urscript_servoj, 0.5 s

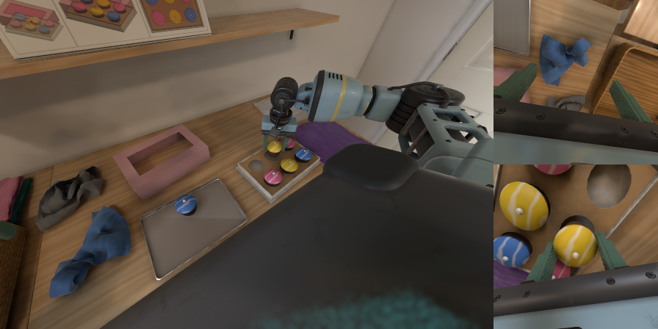R joints 96 69 -82 106 -97 86 -103, 456 -392 75, 1 0 -100, 65 76 1, 58. L joints 126 57 -87 114 105 -101 60, 422 270 256, 0 0 -100, -1 100 0, 110. Torso joints 460. Base. Head -35 50. Camera 143 -44 512, 53 -37 -77, -57 -82 0
servoj([1.6710, 1.2002, -1.4317, 1.8427, -1.6852, 1.4943, -1.7899]) # right
rq_move(121) # right
servoj([2.2001, 0.9893, -1.5191, 1.9941, 1.8376, -1.7633, 1.0450]) # left
rq_move(0) # left
set_torso([0.460])
set_base([0.000, 0.000, 0.0000])
set_head([-0.6107, 0.8731])

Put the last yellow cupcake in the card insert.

servoj([1.6514, 1.1897, -1.4384, 1.8236, -1.6993, 1.4714, -1.7968]) # right
rq_move(122) # right
set_base([0.000, 0.000, -0.0001])
